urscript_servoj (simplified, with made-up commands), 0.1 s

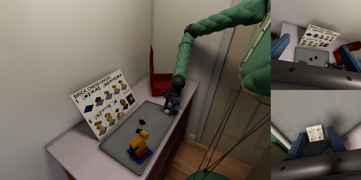R joints 71 38 -125 122 -147 51 -130, 477 -67 847, 15 24 -96, 85 -52 0, 49. L joints 6 65 32 123 -88 84 28, 608 542 1471, 65 -41 -64, -15 -89 42, 110. Torso joints 915. Camera 264 652 1437, 48 -72 -50, -85 -53 -4
right: servoj([1.2442, 0.6622, -2.1828, 2.1367, -2.5610, 0.8887, -2.2730])
right: rq_move(141)
left: servoj([0.1049, 1.1379, 0.5591, 2.1398, -1.5382, 1.4713, 0.4836])
left: rq_move(0)
set_torso([0.915])

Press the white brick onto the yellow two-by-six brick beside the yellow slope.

right: servoj([1.2362, 0.6567, -2.1793, 2.1276, -2.5634, 0.8903, -2.2648])
right: rq_move(233)
left: servoj([0.1046, 1.1376, 0.5604, 2.1418, -1.5382, 1.4718, 0.4849])
